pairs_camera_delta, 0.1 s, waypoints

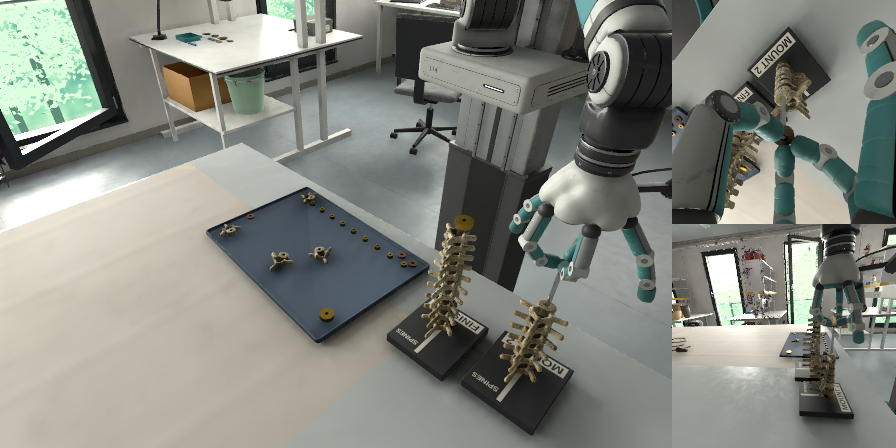R 301 54 573, 2 81 58, -79 37 -49, 13, tips 0 -14 132, 90 -29 144, 8 12 133, -8 12 133, -89 -29 145. Base. Camera 626, -2 -81 -59

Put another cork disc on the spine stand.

position x=+0 y=+0 z=+0 rotation rx=+0.0 ry=+0.3 rz=+0.2 grip=-13 thumb thumb_x=+0 thumb_y=+3 thumb_z=-3 index index_x=+0 index_y=+0 index_z=+0 middle middle_x=-3 middle_y=-3 middle_z=-3 ring ring_x=+3 ring_y=-3 ring_z=-3 little little_x=+0 little_y=+0 little_z=+0 | base forward=+0 left=+1 turn_left=+0.0
